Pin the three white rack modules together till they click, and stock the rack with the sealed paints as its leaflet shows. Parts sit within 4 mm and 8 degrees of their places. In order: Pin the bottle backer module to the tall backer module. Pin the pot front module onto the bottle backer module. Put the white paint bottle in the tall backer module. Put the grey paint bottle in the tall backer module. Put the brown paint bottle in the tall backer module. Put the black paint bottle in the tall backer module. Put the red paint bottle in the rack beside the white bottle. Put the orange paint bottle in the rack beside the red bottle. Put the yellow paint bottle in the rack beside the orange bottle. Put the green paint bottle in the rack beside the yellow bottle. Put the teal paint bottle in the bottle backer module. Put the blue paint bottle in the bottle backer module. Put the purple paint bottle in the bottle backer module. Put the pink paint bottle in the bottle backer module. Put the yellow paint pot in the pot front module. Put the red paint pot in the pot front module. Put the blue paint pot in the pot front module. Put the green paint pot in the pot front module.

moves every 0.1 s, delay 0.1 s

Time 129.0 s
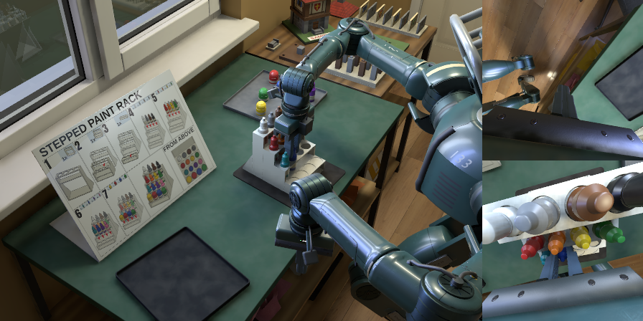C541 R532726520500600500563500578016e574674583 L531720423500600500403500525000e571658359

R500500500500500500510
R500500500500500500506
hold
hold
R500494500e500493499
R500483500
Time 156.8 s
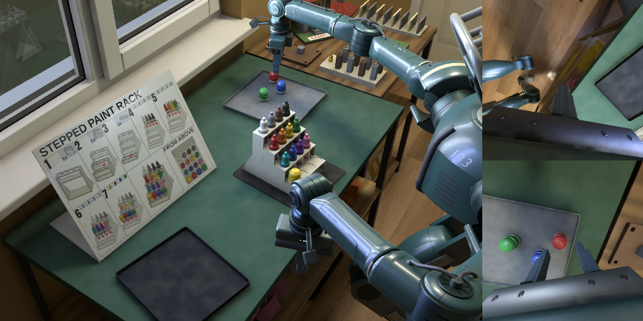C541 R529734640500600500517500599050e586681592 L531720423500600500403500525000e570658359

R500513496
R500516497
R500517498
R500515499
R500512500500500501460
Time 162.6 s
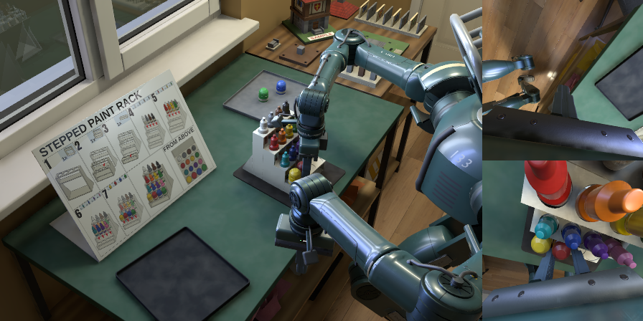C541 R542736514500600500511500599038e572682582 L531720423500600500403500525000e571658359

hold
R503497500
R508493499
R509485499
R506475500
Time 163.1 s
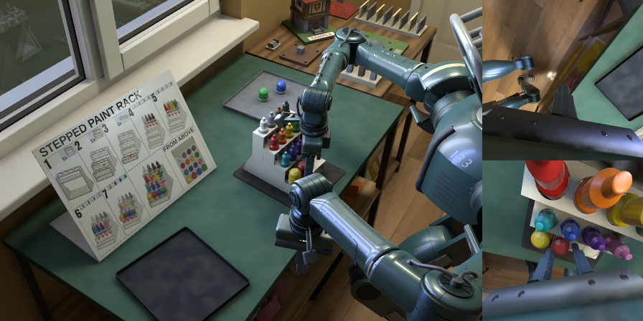C541 R544733514500600500511500599035e573681583 L531720423500600500403500525000e570658359

R505466507
R507461517
R510465530
R511475541
R510487548
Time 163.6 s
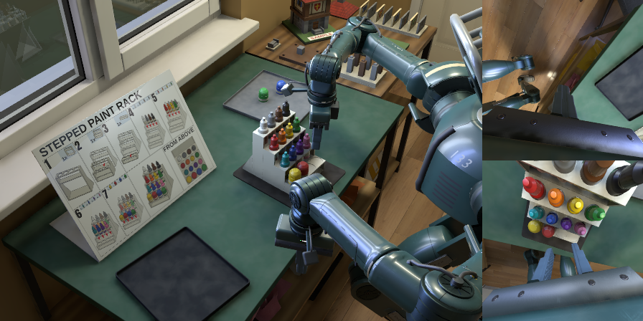C541 R548715526500600500511500599035e584676590 L531720423500600500403500525000e570658359

R507495551501501500500
R504501553
R499505552500501500500
R496509551500501500500
R493512551
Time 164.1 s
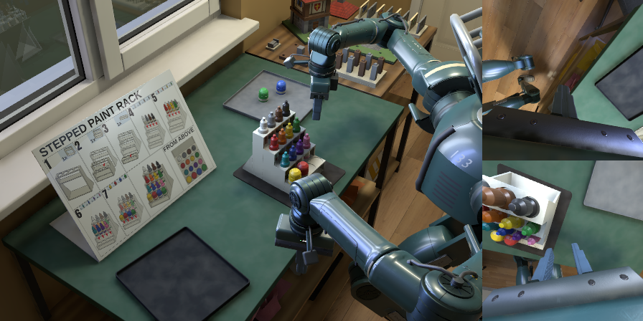C541 R550716554500600499513501599035e607679599 L531720423500600500403500525000e571658359

R491513551501501500515
R489513550
R488514551501501500500
R487514550
R486514549500501501500
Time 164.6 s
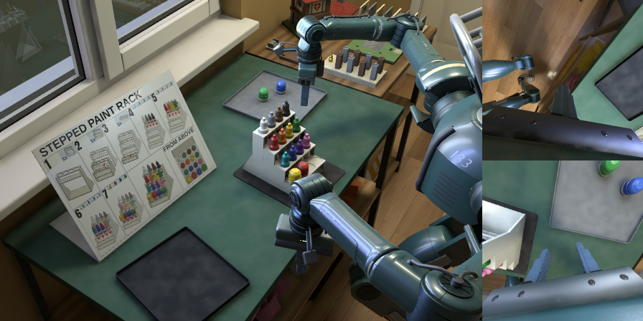C541 R544723582500600500514500599050e615680600 L531720423500600500403500525000e571658359

R485514549500501501500
R486514550501501500500
R486513549501501500500
R487513548
R489513548501501501500
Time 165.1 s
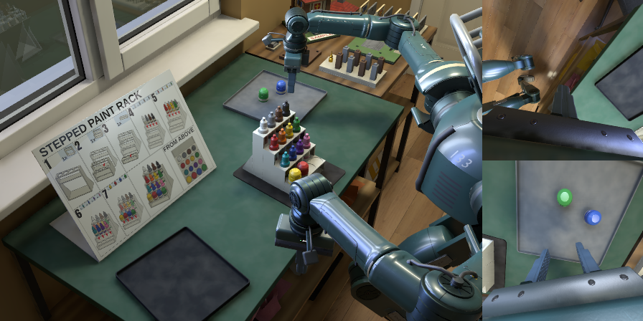C541 R537730609501600499515500599050e611681600 L531720423500600500403500525000e571658359

R491512541
R493509531e487498498 Le500501500
R496505518
R497500508
hold
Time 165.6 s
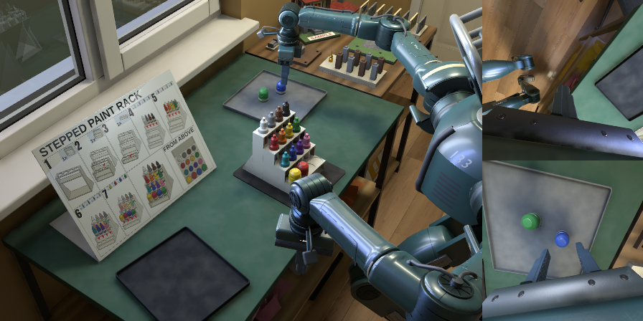C541 R535734623500600500516500599050e605681599 L531720423500600500403500525000e570658359

hold
hold
R500510500
R499520501
R499523501
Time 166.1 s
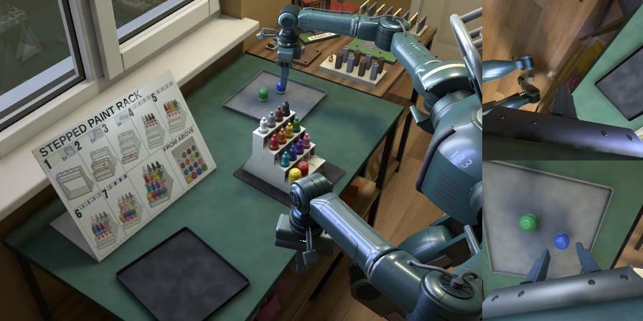C541 R534738623500600500516500599050e605681599 L531720423500600500403500525000e570658359

R499520500500500500460
R500513500500501500460
R500506500500500500460
R500502500500500500464
hold
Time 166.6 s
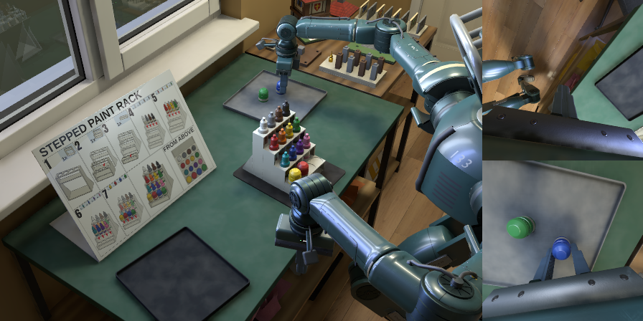C541 R534744623500600500516500599031e605682598 L531720423500600500403500525000e570658359

hold
R500489499
R501478496
R504474486
R508478474500499500500
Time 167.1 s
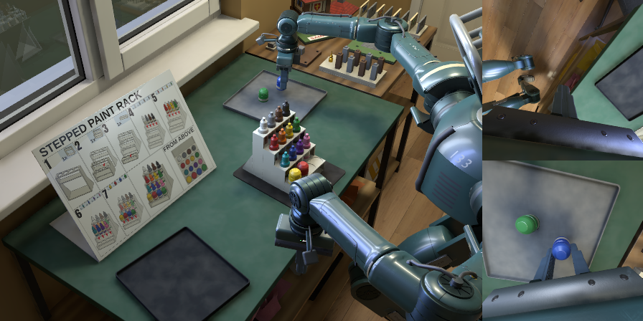C541 R535737621500600500517500599030e607681599 L531720423500600500403500525000e570658359

R513484462
R519489455
R524492452
R526493452499499500500
R527493453
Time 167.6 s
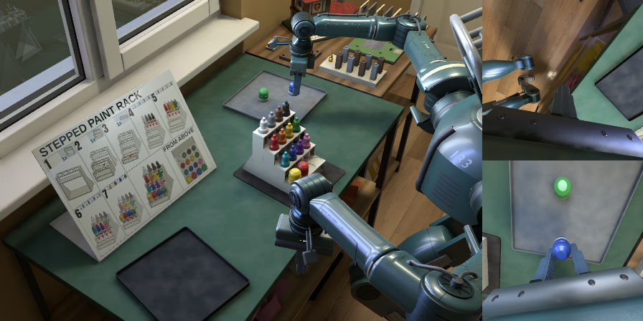C541 R545731597499600501515499599030e620680601 L531720423500600500403500525000e570658359

R528492454499499499500
R528493454
R527493453499499499500
R524492452e505502501
R521492450499499499500e497503501
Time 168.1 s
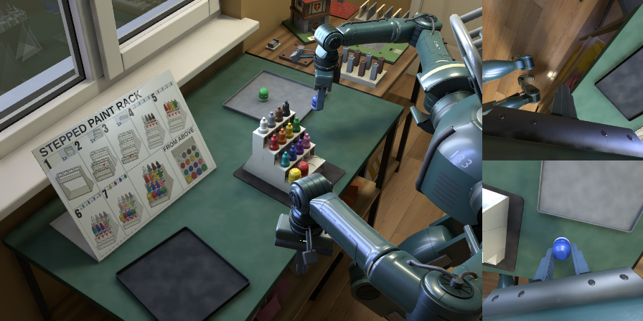C541 R560726572499600501514499599030e628680600 L531720423500600500403500525000e570658359

R516493449
R511493448499499499500
R503492446
R496493446499499499500
R488496448e440494490
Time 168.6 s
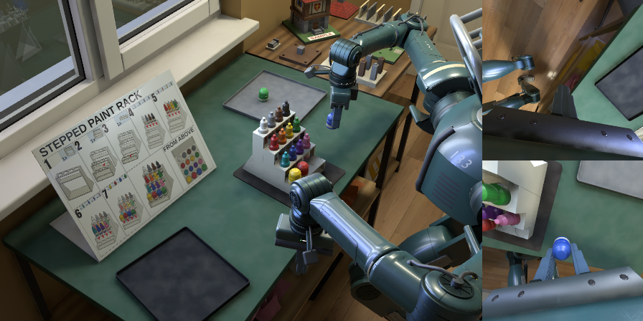C541 R564722544500600501512499599030e611680600 L531720423500600500403500525000e571658359

R482501451499499500500e439493484
R478513456
R478524464
R482524475
R487518484
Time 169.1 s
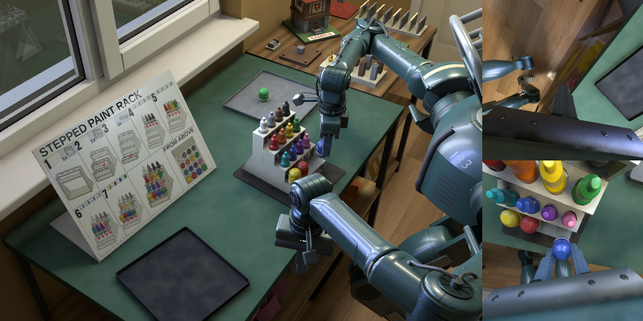C541 R553730523500600501511499599030e585680591 L531720423500600500403500525000e571658359

R493510492
hold
hold
hold
R495502500
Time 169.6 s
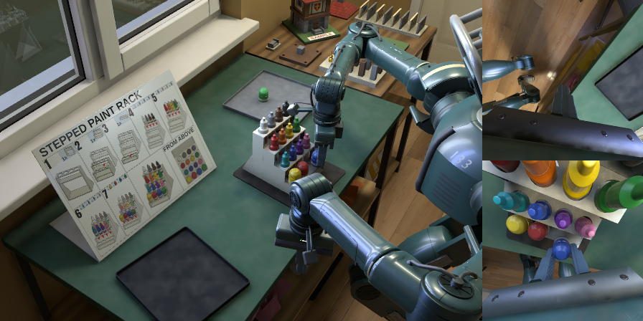C541 R552732521500600500511500599030e582681589 L531720423500600500403500525000e571658359

R490504500500499500500
R489505499
R491505499
R494505500
R497505500
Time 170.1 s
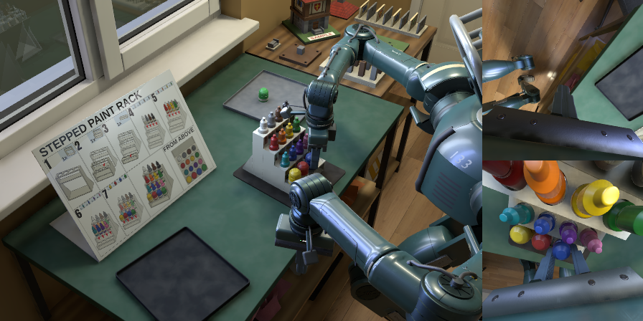C541 R547735521500600500510500599030e580682588 L531720423500600500403500525000e571658359

R500504500
hold
R500501500
hold
hold
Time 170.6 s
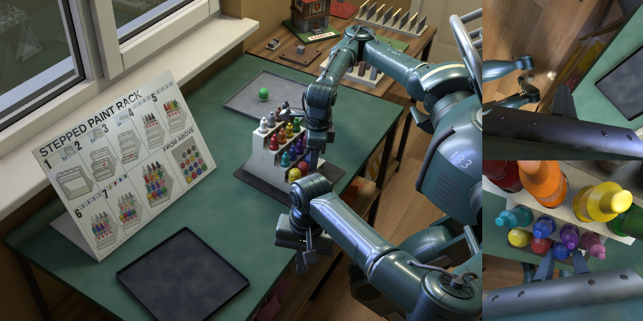C541 R547736521500600500510500599030e580682588 L531720423500600500403500525000e571658359

hold
R500500500500500500510
R500500500500500500505
hold
hold
R503497500
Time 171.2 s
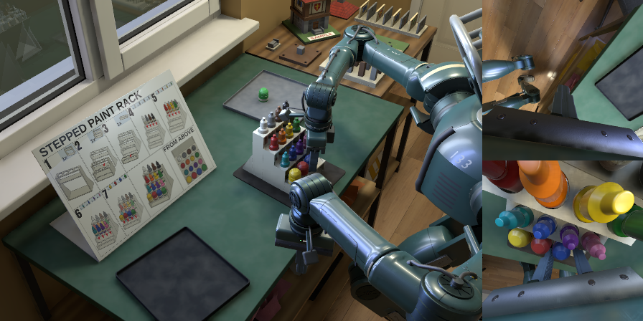C541 R547736521500600500510500599035e580682588 L531720423500600500403500525000e571658359

R508493500
R509485500
R506476500
R504468507
R504464519
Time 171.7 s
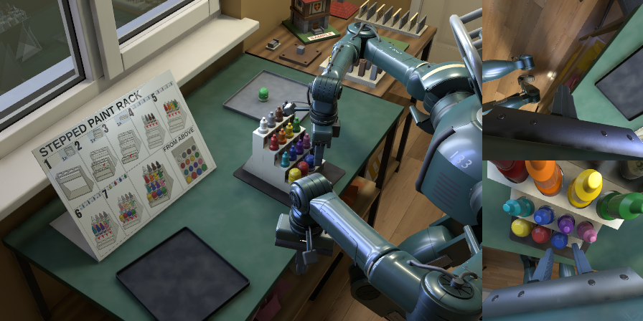C541 R550728521500600500510500599035e582679589 L531720423500600500403500525000e571658359

R504466532
R503474541500499500500
R499484547
R495495550500499500500
R491504551501498499500
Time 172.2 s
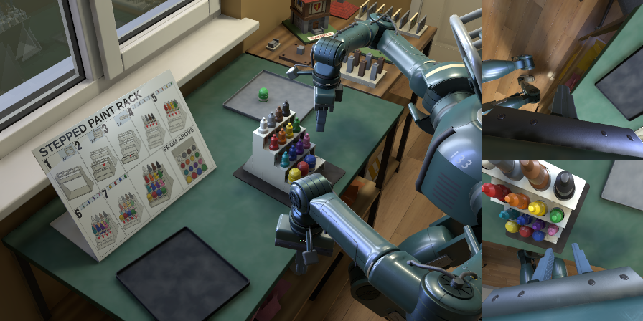C541 R551714541499600499509501600035e600678597 L531720423500600500403500525000e571658359

R486509550
R483512548501499500500
R480515547
R478515546500499501515
R476515545
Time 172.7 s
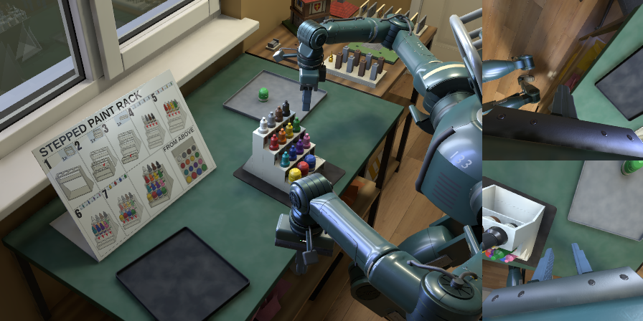C541 R542720568501600500507500600035e609680599 L531720423500600500403500525000e571658359

R475515544501499501500e493499498
R474516544e489499497
R473516544501499501500e485500497
R474516544e482502497
R475515544501499501500e479502495
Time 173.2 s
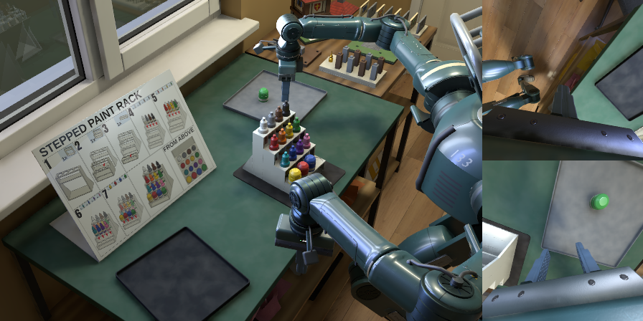C541 R529728592500600499505501600050e602680598 L531720423500600500403500525000e570658359

R477515543e477502494
R481513538501499500500e478502494
R487509528e483501494
R492505516
R495502506501500501500
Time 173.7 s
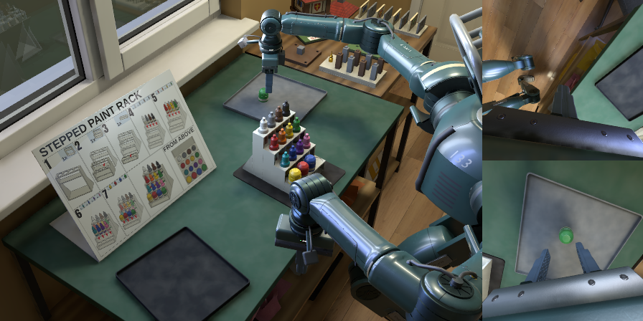C541 R520734612501600499504501600050e592681595 L531720423500600500403500525000e570658359

hold
R499500500
R500500500
R500505500
R500515500
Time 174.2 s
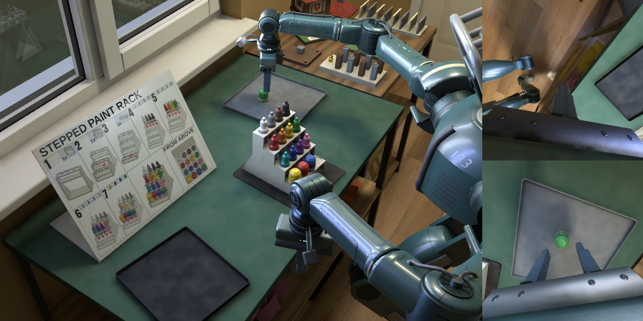C541 R520735613500600500504500600050e592681595 L531720423500600500403500525000e570658359

R499522500
R499522500
R500517500500500500460
R500509500500500500460
R500503500500500500460
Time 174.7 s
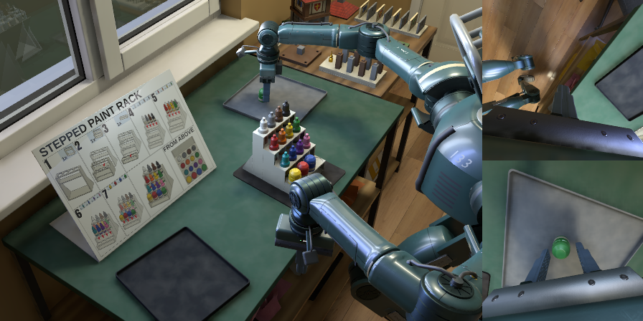C541 R520744613500600500504500600042e592684594 L531720423500600500403500525000e570658359

R500501500500500500460
R500500500500500500467
hold
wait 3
R500489499
R502478497
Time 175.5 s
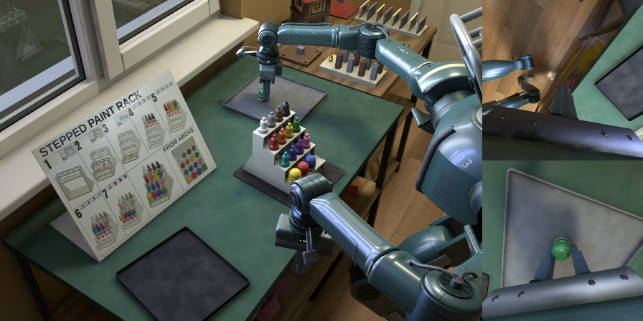C541 R520743613500600500504500600030e592684594 L531720423500600500403500525000e570658359

R507474488
R512477477
R519483466
R525488459
R528491457
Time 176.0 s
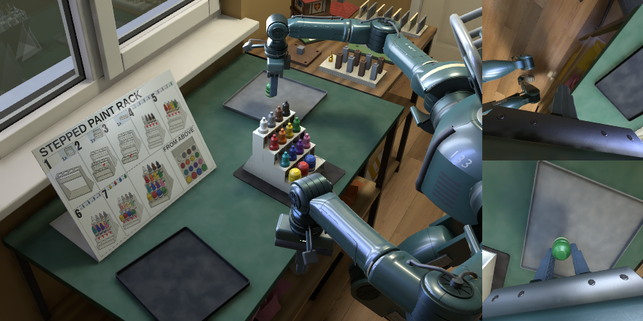C541 R527732599499600501504499600030e602681598 L531720423500600500403500525000e570658359

R530492457499501499500
R531492457
R531491457
R530492457
R529492456499501499500
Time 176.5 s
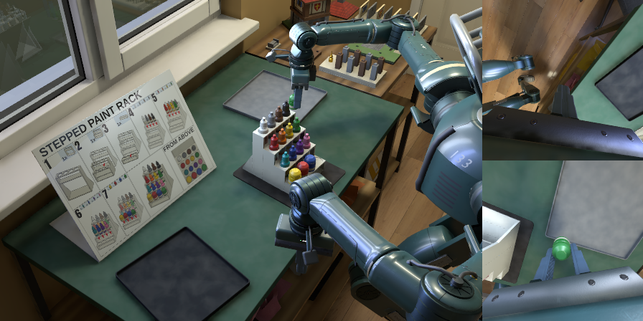C541 R544727576499600501505499600030e614680600 L531720423500600500403500525000e570658359

R527492454
R524491454
R520491452
R517492449
R512494448499501499500e468496494 Le500500500
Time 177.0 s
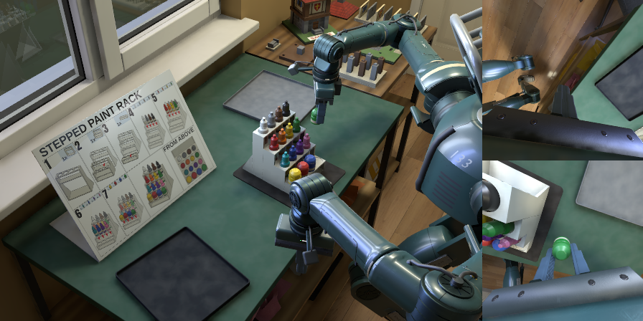C541 R556722550499600501506499600030e610680600 L531720423500600500403500525000e570658359

R507499449e461494491
R502510455
R500521463
R499524476
R499521489
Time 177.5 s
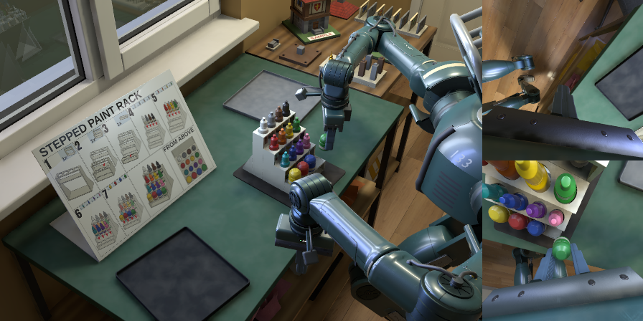C541 R557729529500600500506500600030e592680595 L531720423500600500403500525000e570658359

R499512497
R499504499
hold
hold
R496502500
R491504499500501500500
